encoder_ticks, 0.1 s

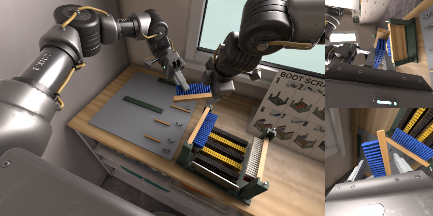R joints 113 4 -102 99 -66 -1 67, 552 35 266, 36 21 -91, -79 -45 -42, 80. L joints 97 24 -108 66 -62 78 99, 530 113 262, -57 -72 -40, 36 21 -91, 20. Torso joints 738. Base. Camera 123 30 630, 61 25 -76, 38 -93 0
3338,2089,886,3171,1300,2035,2812,80,3149,2325,824,2799,1337,2932,3171,20,738,0,0,2048

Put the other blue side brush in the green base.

3332,2087,883,3165,1303,2029,2807,80,3149,2325,825,2800,1338,2933,3170,0,738,0,0,2048
